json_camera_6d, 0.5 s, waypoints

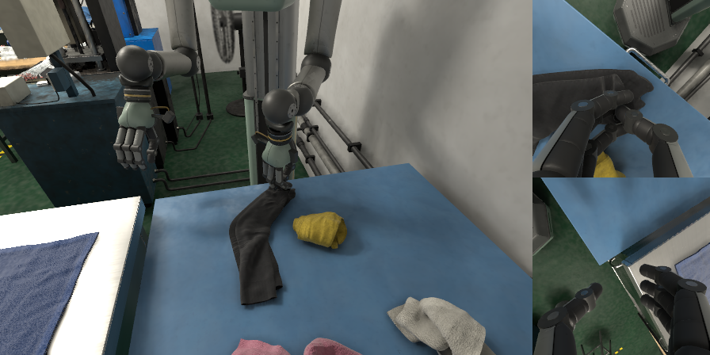R -319 -45 706, -5 96 29, -19 28 -94, 50, tips 0 -35 145, 23 32 146, 0 33 147, -23 33 146. L 43 14 768, 6 74 67, 71 -50 49, 0, tips 0 1 141, 23 5 141, 0 -14 148, -23 8 141. Base. Camera 1378, -2 -78 -62
{"right": {"position": [-0.319, -0.045, 0.706], "rotation": [0.981, 0.102, -0.166, -0.188, 0.277, -0.942], "gripper": 0.050, "thumb": [0.000, -0.035, 0.145], "index": [0.023, 0.032, 0.146], "middle": [0.000, 0.033, 0.147], "ring": [-0.023, 0.033, 0.146]}, "left": {"position": [0.043, 0.014, 0.768], "rotation": [-0.697, -0.446, 0.561, 0.714, -0.500, 0.490], "gripper": 0.000, "thumb": [0.000, 0.001, 0.141], "index": [0.023, 0.005, 0.141], "middle": [0.000, -0.014, 0.148], "ring": [-0.023, 0.008, 0.141]}, "base": [0.000, 0.000, 0.000]}

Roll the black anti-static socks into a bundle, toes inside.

{"right": {"position": [-0.318, -0.045, 0.706], "rotation": [0.981, 0.102, -0.166, -0.189, 0.276, -0.942], "gripper": 0.050, "thumb": [0.000, -0.035, 0.145], "index": [0.023, 0.033, 0.146], "middle": [0.000, 0.033, 0.146], "ring": [-0.023, 0.033, 0.146]}, "left": {"position": [0.038, 0.018, 0.766], "rotation": [-0.699, -0.462, 0.546, 0.710, -0.543, 0.448], "gripper": 0.000, "thumb": [0.000, -0.014, 0.132], "index": [0.023, 0.005, 0.141], "middle": [0.000, 0.006, 0.140], "ring": [-0.023, 0.009, 0.141]}, "base": [0.000, 0.000, 0.000]}
